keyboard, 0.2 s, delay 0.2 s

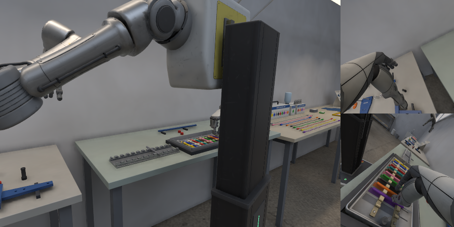R 304 353 1282, -5 100 -5, -81 -7 -59, 6, tips 16 36 134, 16 70 137, 7 47 72, -10 45 64. L -437 86 789, 0 100 0, 77 0 -64, 104, tips 9 10 133, 25 -112 135, 6 -113 135, -11 -113 131. Base. Camera 1261, 0 18 98, 100 -2 0

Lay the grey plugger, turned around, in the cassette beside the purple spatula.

R> a39 r1 s23 k1 l2 x1 middle 0 0 1 ring 0 0 1
